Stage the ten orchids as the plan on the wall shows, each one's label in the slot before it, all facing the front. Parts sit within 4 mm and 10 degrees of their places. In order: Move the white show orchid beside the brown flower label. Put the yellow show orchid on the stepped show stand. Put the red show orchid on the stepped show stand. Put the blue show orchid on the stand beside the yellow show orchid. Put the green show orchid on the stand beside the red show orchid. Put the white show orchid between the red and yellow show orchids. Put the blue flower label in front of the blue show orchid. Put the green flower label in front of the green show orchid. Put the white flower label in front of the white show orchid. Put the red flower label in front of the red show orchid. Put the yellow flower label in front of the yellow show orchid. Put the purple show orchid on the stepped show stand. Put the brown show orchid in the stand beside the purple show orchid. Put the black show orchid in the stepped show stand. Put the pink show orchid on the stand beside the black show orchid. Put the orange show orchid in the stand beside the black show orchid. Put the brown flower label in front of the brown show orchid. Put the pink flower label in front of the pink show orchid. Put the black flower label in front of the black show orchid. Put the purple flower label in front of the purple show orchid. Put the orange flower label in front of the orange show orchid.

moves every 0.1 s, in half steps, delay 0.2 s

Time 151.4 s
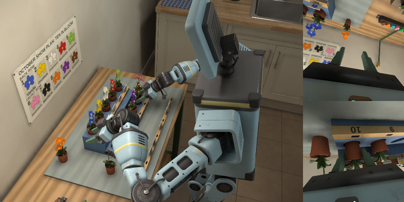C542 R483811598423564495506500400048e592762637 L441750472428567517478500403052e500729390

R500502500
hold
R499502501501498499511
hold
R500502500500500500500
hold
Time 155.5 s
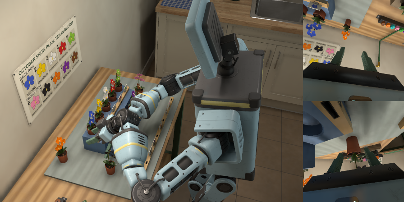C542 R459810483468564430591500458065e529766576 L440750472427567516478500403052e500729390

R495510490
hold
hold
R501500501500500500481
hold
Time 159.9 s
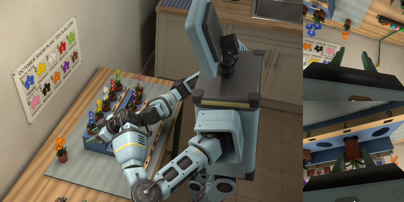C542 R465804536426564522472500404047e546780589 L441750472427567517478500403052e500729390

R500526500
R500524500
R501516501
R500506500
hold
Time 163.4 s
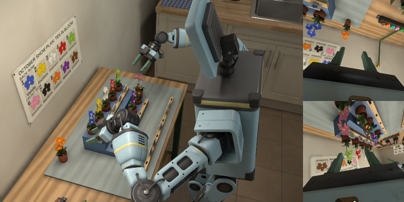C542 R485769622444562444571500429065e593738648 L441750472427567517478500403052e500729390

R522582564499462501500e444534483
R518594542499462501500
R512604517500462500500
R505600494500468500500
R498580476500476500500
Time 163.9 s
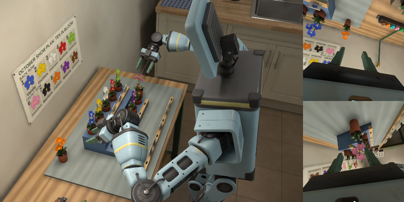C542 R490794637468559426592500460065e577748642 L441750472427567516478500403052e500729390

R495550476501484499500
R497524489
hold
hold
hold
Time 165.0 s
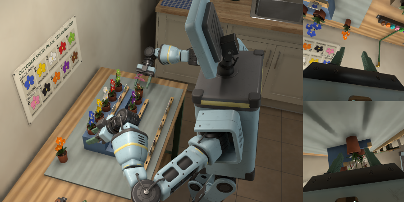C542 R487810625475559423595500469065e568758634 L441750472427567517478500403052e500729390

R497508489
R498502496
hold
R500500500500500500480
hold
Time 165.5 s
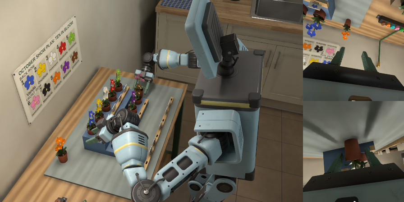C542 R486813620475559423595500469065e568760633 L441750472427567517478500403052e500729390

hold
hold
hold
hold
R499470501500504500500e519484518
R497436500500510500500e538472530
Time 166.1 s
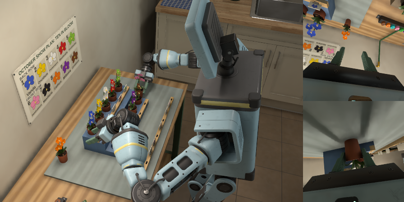C542 R486813620475559423595500469047e568760633 L441750472427567517478500403052e500729390

R494408500500518500500e550466534
R493398496499522501500e553462534
R487394490499526501500
R480394484499526501500
R472396477499528501500
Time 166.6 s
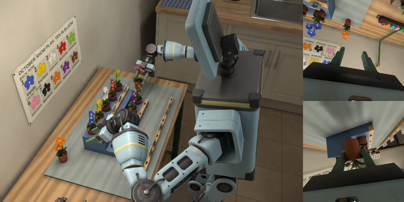C542 R483788618460559430587500451047e580750642 L441750472428567517478500403052e500729390

R465402467499528501500
R459412453499528501500
R456424439497528500500
R457440426497528500500e477480501
R457450418499528501500
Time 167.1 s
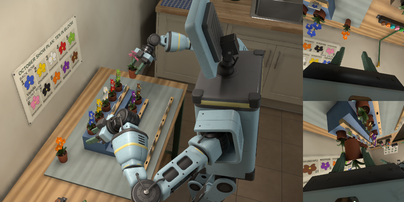C542 R475766608445559441573500432047e582743645 L441750472427567517478500403052e500729390

R461460411499526501500
R465472403497522500500
R467478400496522502500
R470484400497522503500
R474492399499522501500
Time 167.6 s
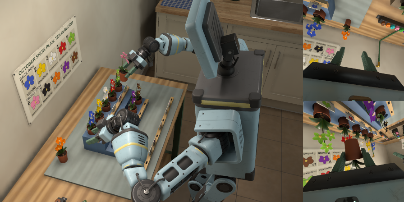C542 R464756580431557456554500416047e569742642 L441750472427567516478500403052e500729390

R477494399497522500500
R480500399497524500500
R483504399500524500500
R484508397500526500500
R486512399500528500500e421526412
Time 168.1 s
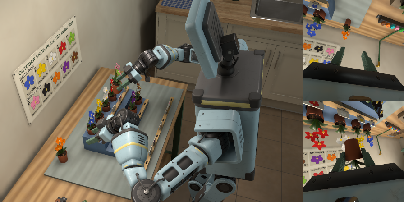C542 R459755556423557470537500407047e549750627 L441750472427567516478500403052e500729390

R489522401500530500500
R493528405500532500500
R499538414501534499500
R502546425501536499500
R505560436500538497500e476526400
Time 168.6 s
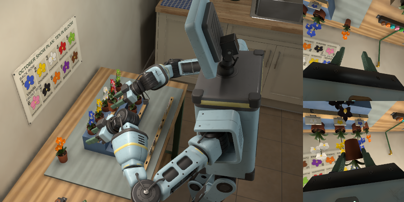C542 R457762530418557493508500400047e531758599 L441750472427567516478500403052e500729390

R507572449500538497500
R506584462500536497500
R508596471499536499500
R508602483500534500500e518534437
R507602490501528499500e518528449
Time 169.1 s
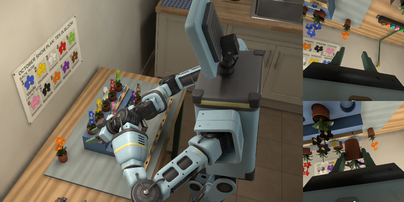C542 R458782517422558522473500404047e529767575 L441750472427567516478500403052e500729390

R503588497500522500500
R501568499499514499500
R501534499499506499500
R500510500500502500500
R500500500
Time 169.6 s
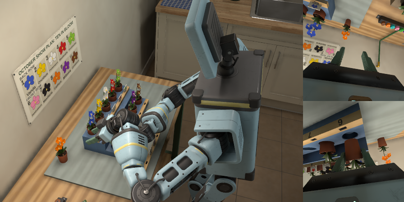C542 R459802515428559536456500410047e534773565 L441750472427567517478500403052e500729390

hold
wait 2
R499510501
R497520500
R500526500
R500526500
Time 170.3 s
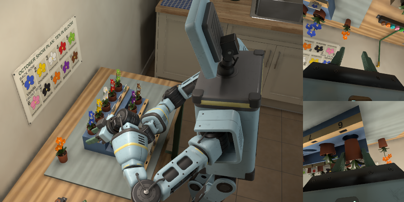C542 R458804515427559536456500410047e534773564 L441750472427567517478500403052e500729390

R500526500
R500522500
hold
R501504499
hold
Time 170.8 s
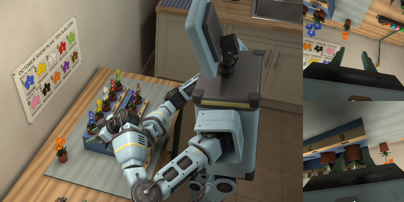C542 R458810515427559536456500410047e536775563 L441750472427567517478500403052e500729390

R500500500
R500500500500500500512
hold
hold
hold
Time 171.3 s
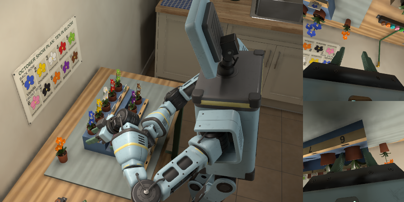C542 R458810515427559536456500410059e536775563 L441750472427567517478500403052e500729390

R504498498 L499504501500500500512
R520484491e497498503 L485522508500504500500
R538468481e499498501 L471542516500508500500
R547456476500498500500e501502501 L460562522500512500500
R550450482499496499500e500502508 L453572527500516503500
R543440510500488497500 L449580531500518503500
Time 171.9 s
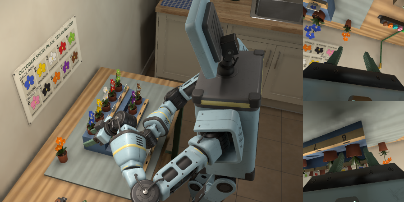C542 R465804512427559535457500410059e536775564 L435758475428567520473500404064e499732392

R529430542500480497500 L447578530501518501500
R520430569498478496500 L449578531501518501500
R515436583498480496500e504480606 L447578530500518503500
R513442592500484497500e510476606 L447578530500518503500
R510446595501490499500e518476600 L446578531501518501500
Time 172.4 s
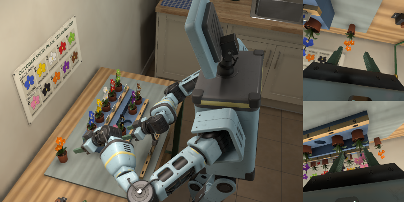C542 R474787524424562522472500404059e536773583 L421780483432566532457500410064e496741398

R511454599499494499500e527478594 L447580530501518501500
R511456602499498499500e532476591 L448576528501516501500
R512460604e536474587 L461564524501512501500
R510460603501504499500e539472581 L472542518500510503500
R512464604501506499500e546470576 L486526509
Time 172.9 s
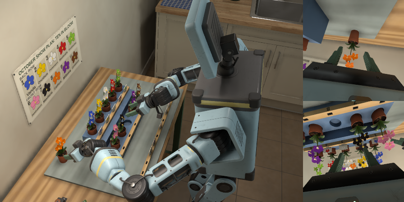C542 R477774550424563517477500403059e544766609 L407800490437564543444500417064e492748410

R512464604500506500500e550468575
R512464604499508499500e553466572
R512464604499508499500
R509456604500508500500
R510456603500510497500
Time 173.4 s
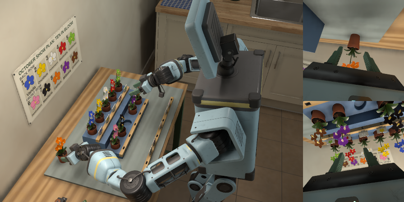C542 R480764579426564522472500404059e557757629 L405803491437564544442500418064e491749413

R506450599498510496500
R504446592498508496500e539450540
R505452576498506496500
R506460555
R502478530
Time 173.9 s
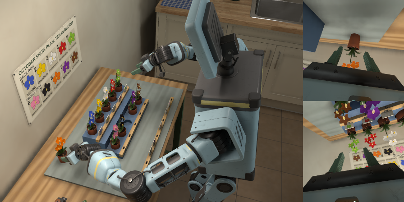C542 R482752604430566526465500406059e569745641 L405803491437564544442500418064e491749413

hold
hold
hold
L481518512
L464536524500502500500
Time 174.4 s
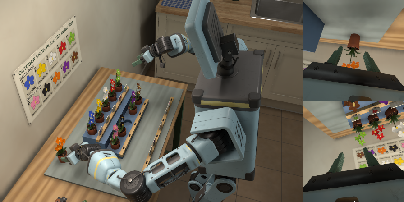C542 R482749608430567527464500407059e571744642 L405803491437564544442500418064e491749413

L457544531
L458538529
L471530522
L481520512500500500500
L490510505
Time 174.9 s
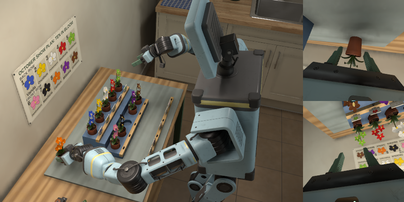C542 R482749608430567527464500407059e571744642 L396813498438564545442500419064e487752428

hold
hold
L500500500500500500481
hold
hold
hold
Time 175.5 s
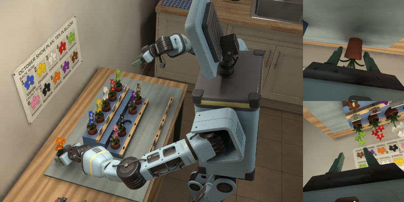C542 R482749608430567527464500407059e571744642 L394814499438564545442500419049e486752431

hold
hold
L501468501500500500497e494480486
L501434501
L502406504
L507400507500498500500
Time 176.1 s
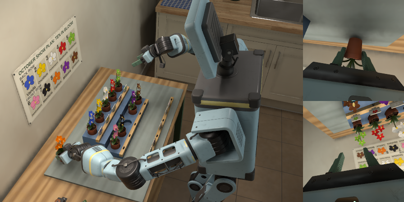C542 R482749608430566527464500407059e571744642 L394805499438564545442500419047e485748428

L510388512
L513390518500496500500e490452482
L519394526500496500500e490454490
L525400532501496501500e491460497
L532402542501494501500
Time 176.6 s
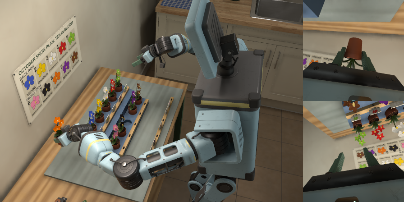C542 R482749608430567527464500407059e571744642 L398779503436564543444500417047e483737422

L540408548501494501500
L548420557501496501500
L553428561501494501500
L561438566e487474537
L569448570501496501500e488474541
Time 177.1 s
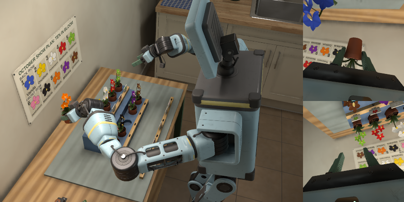C542 R482749608430567527464500407059e571744642 L409755517433563540448500415047e480729426

L573460571e491482547
L576468574501500501500e492488553
L580482573501500501500e493494557
L584494571501498501500e495498561
L587502568501496501500e499500565
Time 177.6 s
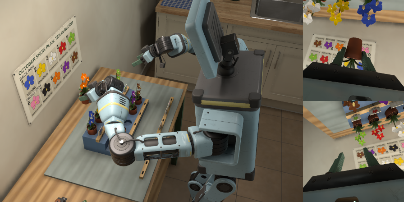C542 R482749608430567527464500407059e571744642 L429745536432561540450500413047e478725440

L587518565500496500500e503508569
L585532558500492500500e506516572
L583546549499490499500e509524572
L577564537499486499500e515534566
L570576528500484497500e520540560
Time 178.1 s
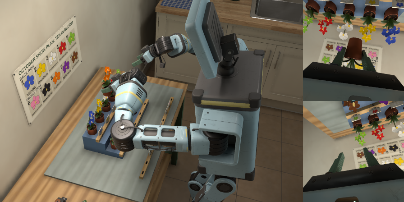C542 R482749608430567527464500407059e571744642 L452751553429561535455500411047e479728458

L559588520498486496500e523548549
L546600513498486496500e524556539
L533606506500488497500e523558528
L526606502500490497500e523558519
L518608501e524556512
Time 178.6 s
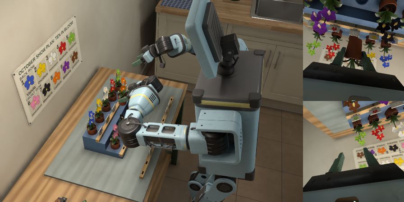C542 R482749608430567527464500407059e571744642 L467776558427563525468500405047e485741471

L511606503499496499500e523552508
L506588500e520542505
L503568500e516532501
L500536500e508516500
hold
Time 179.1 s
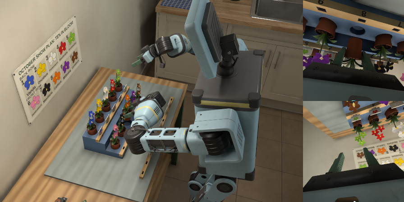C542 R482749608430567527464500407059e571744642 L470801558426564521472500404047e490754473

hold
hold
L500510500
L500522500
L500528500
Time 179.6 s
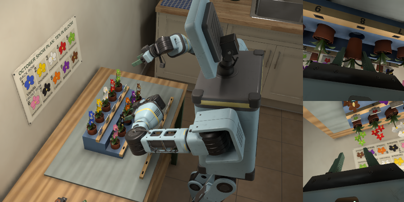C542 R482749608430567527464500407059e571744642 L470804558427564521472500404047e491755473

L500526500
L500526500
L501524501
L500514500
hold
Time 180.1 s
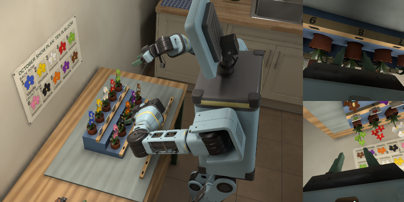C542 R482749608430567527464500407059e571744642 L470811558427564521472500404047e493759473

hold
L500500500500500500511
hold
hold
hold
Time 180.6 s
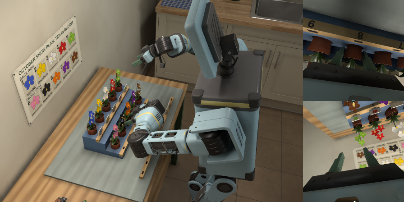C542 R482749608430567527464500407059e571744642 L470811558427564521472499404058e493759473

R508514500498500496493 L511490497
R523540499495500490500 L529474492e494490497
R540564502495498485500 L543460486e491486495
R552582503494498480500 L549454480e491488495
R555594500492496479500 L537448469e487488482
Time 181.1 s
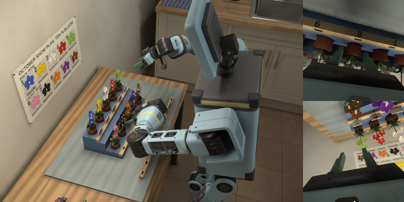C542 R487757608435572525465500406052e576745643 L475806556427564522471500404058e492757473

R550598500492494479500 L516438451500498500500e476480464
R543600504494492480500 L494432437e469470449
R538602503494492483500 L482432428e467466436
R533590503495496487500 L477430426e468464429
R530572503497498489500 L472432424499498499500e472462424
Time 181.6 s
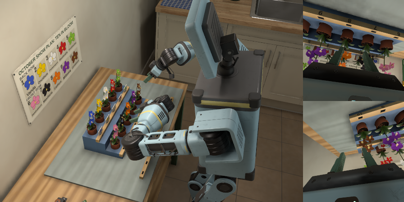C542 R501786608449585516471500404052e590746645 L478788541427564522472500404058e486751462

R520546502498498493500 L467436422e478460419
R508518500 L464436422e483458416
L458442422e490460411
R500500500 L454446424500498497500e496460408
L450450422e504460405
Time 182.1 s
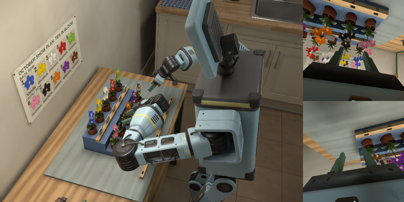C542 R504794609452587514471500404052e594747645 L470772522427565521472500404058e481740439

L445456421e511464403
L444462420499498499500e518466405
L442466418e527470407
L444468417500496500500e536472410
L448472412500494500500e540474414
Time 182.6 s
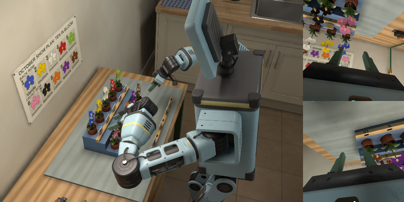C542 R504794609452587514471500404052e594747645 L456760500428567520474500404058e485731413

L451472412e544474418
L454470412499496499500
L460468421
L470472436500498500500
L480482460500498500500
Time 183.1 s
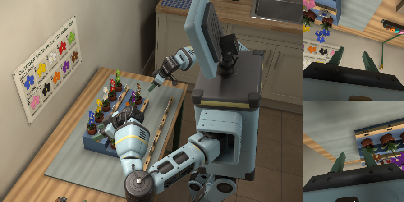C542 R504794609452587514471500404052e594747645 L443752477428567517477500403058e497724392

L492490485
hold
hold
L500500500
B496502500
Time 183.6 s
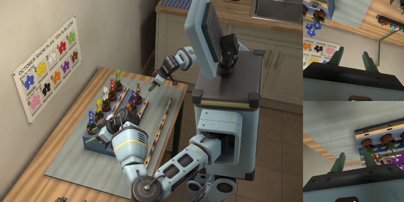C542 R504794609452587514471500404052e594747645 L441750472428567516478500402058e500723389

B487507500
B474514501
B461521501
B453526501
B450527501
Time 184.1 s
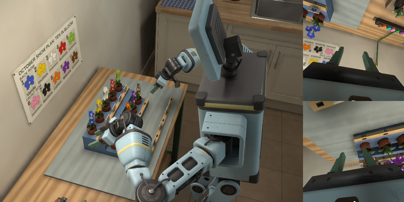C542 R514794599452587514472500404052e602747637 L451750461428567516478500402058e508723381

B452526501
B458522501
B469516501
B483509500
hold
